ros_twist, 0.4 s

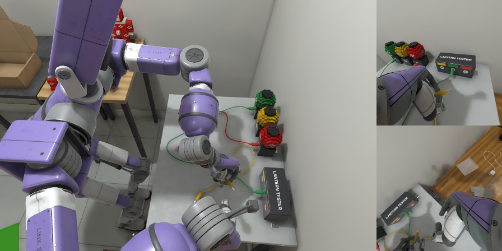R 508 -253 201, 9 73 -68, 30 -67 -68, 9, tips 18 29 106, 18 64 107, 7 43 74, -10 40 66. L 521 -125 81, 10 -36 -93, -77 -62 16, 0, tips 18 -35 106, 19 -56 107, 7 -45 63, -10 -43 55. Base. Camera 430 -422 823, -6 58 -81, 100 8 -2

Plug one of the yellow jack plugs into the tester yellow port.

right_twist: {linear: {x: 0.000, y: 0.000, z: 0.000}, angular: {x: 0.00, y: 0.00, z: 0.00}}
right_gripper: {position: 0.010}
right_thumb: {thumb_x: 0.000, thumb_y: 0.000, thumb_z: 0.000}
right_index: {index_x: 0.000, index_y: 0.000, index_z: 0.000}
right_middle: {middle_x: 0.000, middle_y: 0.000, middle_z: 0.000}
right_ring: {ring_x: 0.000, ring_y: 0.000, ring_z: 0.000}
left_twist: {linear: {x: 0.043, y: 0.046, z: -0.011}, angular: {x: -0.34, y: 0.26, z: 1.06}}
left_gripper: {position: 0.000}
left_thumb: {thumb_x: 0.000, thumb_y: 0.000, thumb_z: 0.000}
left_index: {index_x: 0.000, index_y: 0.000, index_z: 0.000}
left_middle: {middle_x: 0.000, middle_y: 0.000, middle_z: 0.000}
left_ring: {ring_x: 0.000, ring_y: 0.000, ring_z: 0.000}
cmd_vel: {linear: {x: 0.000, y: 0.000}, angular: {z: 0.000}}
